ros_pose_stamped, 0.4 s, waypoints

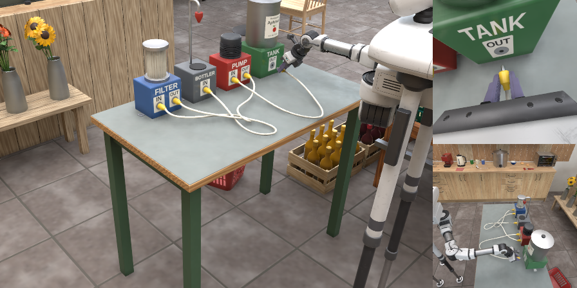R 843 -413 52, 60 -9 -79, -14 -99 1, 19. Camera -201 1397 894, 53 -67 -52, -78 -63 2
pose: {position: {x: 0.8432, y: -0.4131, z: 0.0519}, orientation: {x: 0.945, y: -0.067, z: 0.320, w: 0.027}}
gripper: {position: 0.0195}

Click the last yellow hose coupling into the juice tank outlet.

pose: {position: {x: 0.8639, y: -0.4191, z: 0.0537}, orientation: {x: 0.945, y: -0.067, z: 0.320, w: 0.027}}
gripper: {position: 0.0002}
